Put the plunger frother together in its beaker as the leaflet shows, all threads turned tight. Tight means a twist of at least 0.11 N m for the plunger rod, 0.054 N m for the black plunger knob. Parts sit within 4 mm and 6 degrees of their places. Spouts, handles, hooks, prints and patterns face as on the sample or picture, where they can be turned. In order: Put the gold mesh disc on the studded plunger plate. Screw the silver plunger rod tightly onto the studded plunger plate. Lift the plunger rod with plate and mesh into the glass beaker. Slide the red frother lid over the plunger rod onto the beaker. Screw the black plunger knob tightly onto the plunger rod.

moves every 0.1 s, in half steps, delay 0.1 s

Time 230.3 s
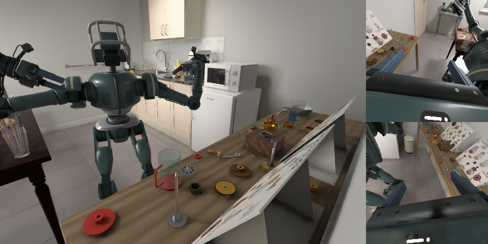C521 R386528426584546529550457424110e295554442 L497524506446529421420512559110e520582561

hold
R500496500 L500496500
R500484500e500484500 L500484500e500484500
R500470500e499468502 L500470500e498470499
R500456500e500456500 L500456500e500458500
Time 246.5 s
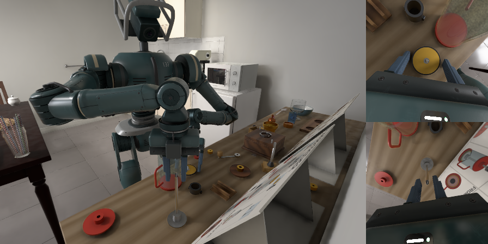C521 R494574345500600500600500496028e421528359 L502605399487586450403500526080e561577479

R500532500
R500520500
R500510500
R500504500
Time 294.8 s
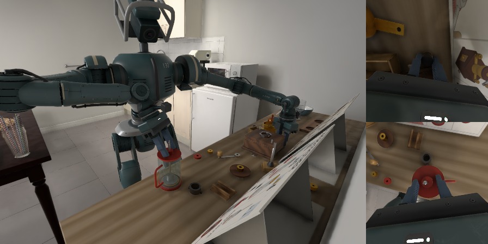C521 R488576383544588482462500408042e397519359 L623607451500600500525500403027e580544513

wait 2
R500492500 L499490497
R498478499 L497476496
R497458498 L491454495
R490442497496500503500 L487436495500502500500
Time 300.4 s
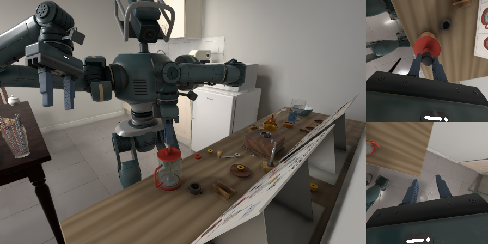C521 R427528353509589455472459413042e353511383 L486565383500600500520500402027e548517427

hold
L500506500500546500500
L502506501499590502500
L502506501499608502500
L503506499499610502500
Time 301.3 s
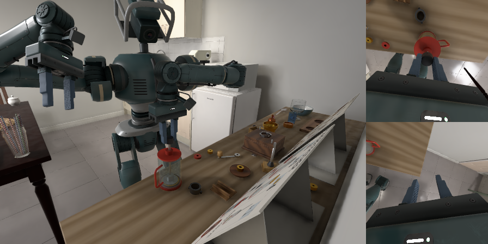C521 R426528353509589455472459413042e353511383 L487565383500600500413501450027e548518427

L502506497498610503500
L502506497498610503500
L499506497498610503500
L499506497499610502500
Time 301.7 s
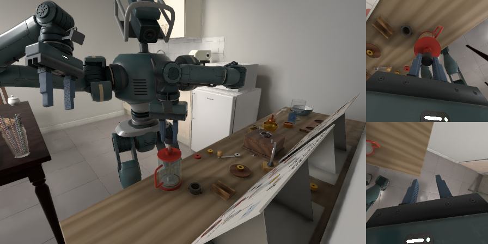C521 R426528353509589455472459413042e353511383 L487565383500600500402500519027e548519427

L499506497499610502500
L499506497498610503500
L499506497498610503500
L499506497499610502500
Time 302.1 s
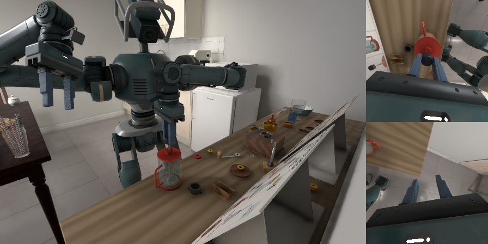C521 R427528353509589455472459413042e353511383 L487565383500600500456500590027e548520427

L499506497499610502500
L499506497499606502500
L498506499499580502500
L498506499500552500500
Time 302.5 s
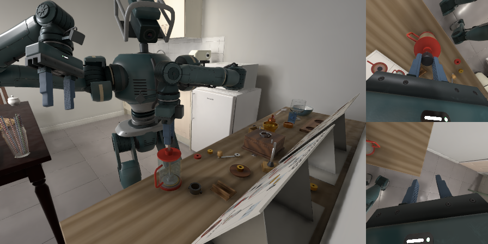C521 R427528353509589455472459413042e353511383 L487565383500600500532500595027e548520426

L498506499500540500500
L498506499499538502500
L498506499499538502500
L498506499499542502500
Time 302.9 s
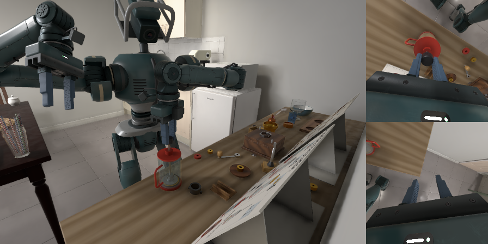C521 R427528353509589455472459413042e353511383 L487565383500600500559500581027e548521426

L498506499499566502500
L498506499499594502500
L498506499499608502500
L498506499499610502500
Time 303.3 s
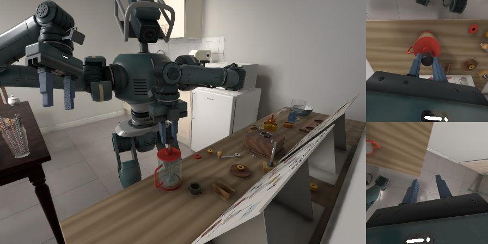C521 R427528353509589455472459413042e353511383 L487565383500600500593500538027e548521426

L497506501498610503500
L497506501498610503500
L497504501499610502500
L497504501499602502500
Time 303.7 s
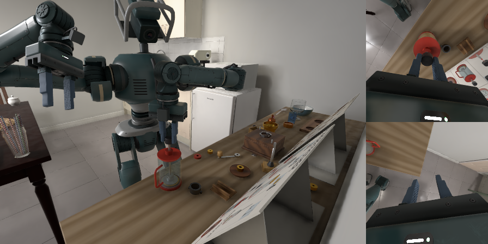C521 R427528353509589455472459413042e353511383 L487565383501600500591499458027e548521426

L498504499501566503500
hold
hold
hold
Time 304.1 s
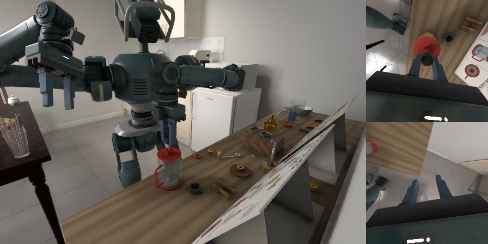C521 R427528353509589455472459413042e353511383 L487565383501600500568500427027e547521426

L500500500500500500500
hold
hold
hold
L500500500500500500510
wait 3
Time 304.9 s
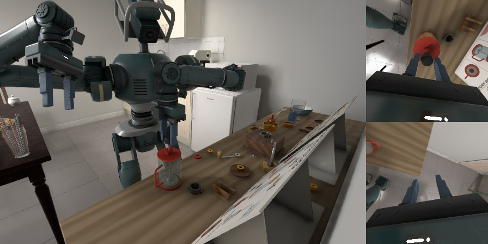C521 R427528353509589455472459413042e353511383 L487565383501600500568500427037e547521426

L500500500500484500500
L500502500502444501500
L500504500502410501500
L499502502500398500500
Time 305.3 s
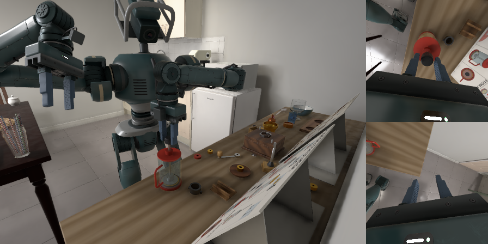C521 R427528353509589455472459413042e353511383 L487566383500600500581500441037e547521426

L499500502501396498500
L500500500501394498500
L500500500501394498500
L500500500500396500500
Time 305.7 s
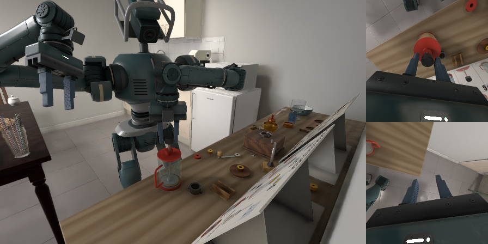C521 R427528353509589455472459413042e353511383 L486566383500600500600500505037e548521426

L500500500500394500500
L501500498501394498500
L501498498501394498500
L500500500501396498500
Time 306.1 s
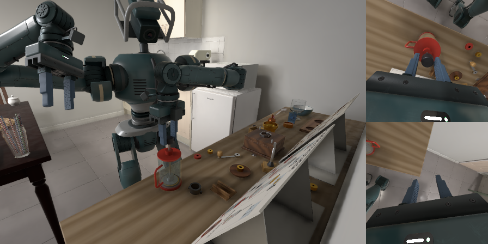C521 R427528353509589455472459413042e353511383 L487566383500600500558500581037e548520426

L500500500503396499500
L500500500502394501500
L500500500500394500500
L500500500501396498500
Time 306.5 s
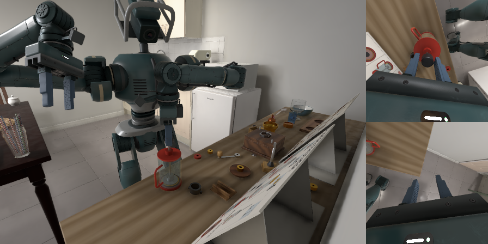C521 R427528353509589455472459413042e353511383 L487566383500600500482500598037e548519426

L500500500501394498500
L500500500501394498500e500502500
L500498500501394498500
L500500500501394498500
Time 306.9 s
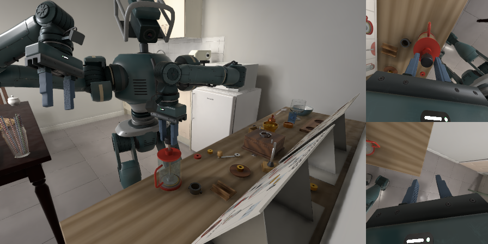C521 R426528353509589455472459413042e353511383 L487566383500600500418500557037e548519427

L500500500500394500500
L500500500500394500500
L502498501501396498500
L500500500503394499500
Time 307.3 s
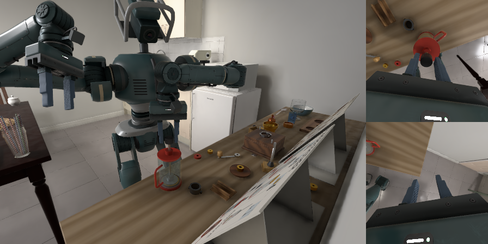C521 R427528353509589455472459413042e353511383 L487566383500600500400500491037e548518427

L500500500503394499500
L500500500501396498500
L500500500501412498500
L500500500500450500500
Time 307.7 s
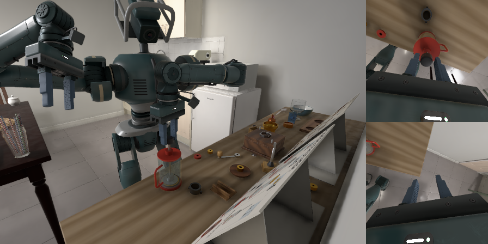C521 R427528353509589455472459413042e353511383 L487565383500600500445500417037e548517427

hold
hold
L500500500500502500463
hold
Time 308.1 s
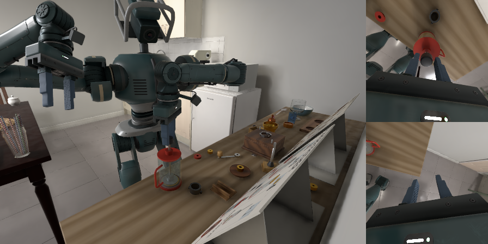C521 R427528353509589455472459413042e353511383 L487566383500600500465500407037e548517427

L500500500500500500500
hold
hold
L500504500
L500506500500516500500
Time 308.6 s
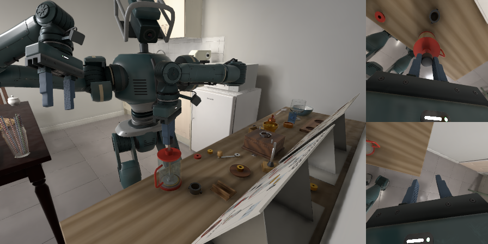C521 R427528353509589455472459413042e353511383 L487566383500600500464500407027e548517427

L500506500500558500500
L500506500500592500500
L500506500499604502500
L500506500499606502500
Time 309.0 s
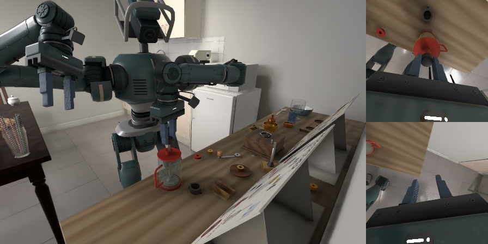C521 R427528353509589455472459413042e353511383 L487566383500600500432500427027e548517427

L501506498499606502500
L499506497499606502500
L498506499499606502500
L500506500499608502500
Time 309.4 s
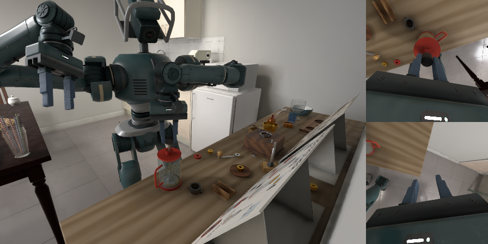C521 R427528353509589455472459413042e353511383 L487566383500600500401500487027e548518427

L500506500499608502500
L500506500498608503500
L498506499498608503500
L499506497499606502500
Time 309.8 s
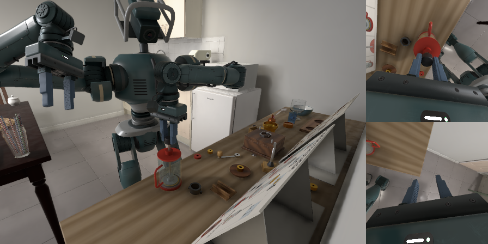C521 R426528353509589455472459413042e353511383 L487566383500600500428500569027e548519427

L501506498499606502500
L500506500499596502500
L500506500499570502500
L501506498500546500500
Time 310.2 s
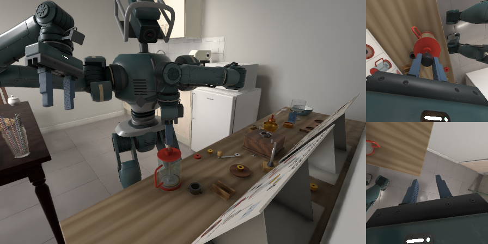C521 R426528353509589455472459413042e353511383 L487566383500600500496500600027e548520427

L501506498500536500500
L501506498500536500500
L501506498499536502500
L500506500499546502500
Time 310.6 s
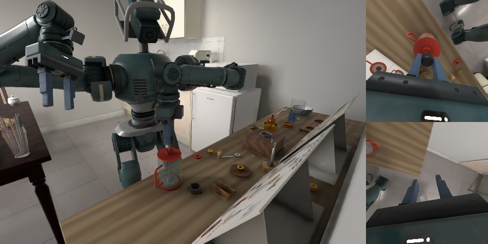C521 R426528353509589455472459413042e353511383 L487566383500600501526500596027e548520426

L500506500497574501500
L501506498497598501500
L499506497499606502500
L499506497499594502500
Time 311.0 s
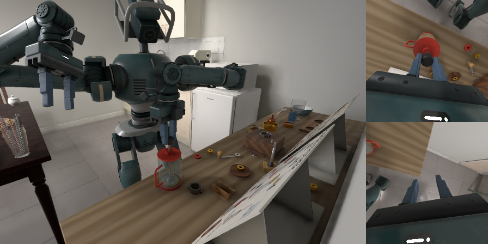C521 R427528353509589455472459413042e353511383 L487566383500600500564500577027e548521426

L501506498499568502500
L500506500499546502500
L498506499499538502500
L499506497499536502500
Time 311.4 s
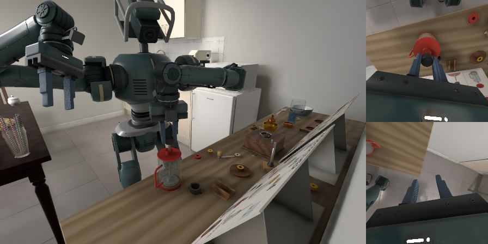C521 R426528353509589455472459413042e353511383 L487566383500600501597500524027e548521426

L499506497499536502500
L498506499499546502500
L500506500499574502500
L500504500499598502500
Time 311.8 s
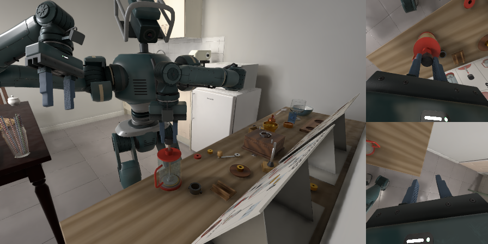C521 R427528353509589455472459413042e353511383 L487566383500600500600500495027e548521426

L498504499499604502500
L498502499499590502500
L498502499499550502500
hold
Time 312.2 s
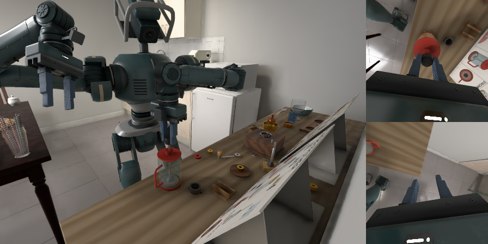C521 R427528353509589455472459413042e353511383 L487566383501600500573500432027e548521426

hold
R500500500 L500502500500500500510
hold
hold
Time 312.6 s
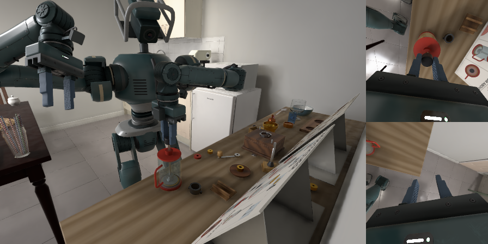C521 R427528353509589455472459413042e353511383 L487566383500600500568500427029e548521426

hold
L500500500499498502500
L500500500502466501500
L500500500503424499500
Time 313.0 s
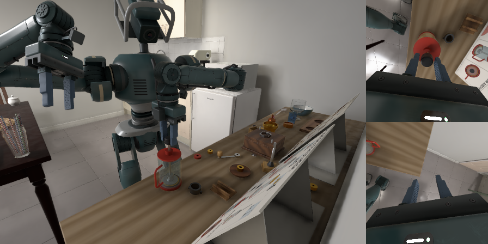C521 R427528353509589455472459413042e353511383 L487566383500600500568500427037e548521426

L500500500501400498500
L500500500501394498500
L500500500500394500500
L500500500500396500500
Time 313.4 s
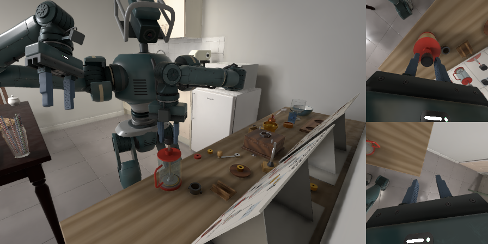C521 R427528353509589455472459413042e353511383 L487566383500600500599500485037e548521426

L501500498501396498500
L500500500501396498500
L500500500501394498500
L500500500503394499500
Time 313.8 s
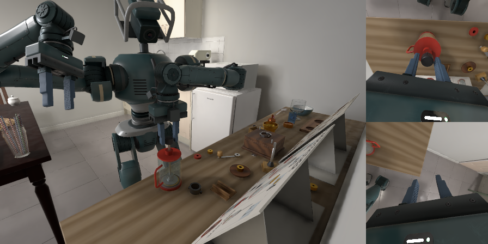C521 R427528353509589455472459413042e353511383 L487566383500600500581500559037e548520426

L500500500502396501500
L500500500500396500500
L500500500501396498500
L500500500501396498500
